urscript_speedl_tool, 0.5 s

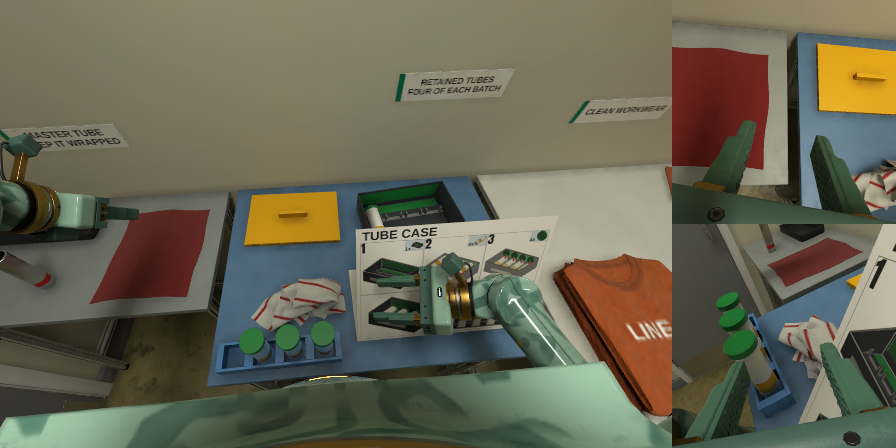R 88 514 192, -92 38 14, 18 8 98, 60. L -399 395 309, 7 82 57, 99 -1 -11, 47. Base. Camera 717, 0 81 58, 100 0 0

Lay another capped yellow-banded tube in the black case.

speedl(in_tool([-0.107, -0.081, 0.132, 0.38, 0.18, -0.27]), a=5) # right
rq_move(115) # right
speedl(in_tool([0.001, 0.000, 0.000, 0.00, 0.00, 0.00]), a=5) # left
rq_move(145) # left
set_base([0.000, 0.000, 0.000])
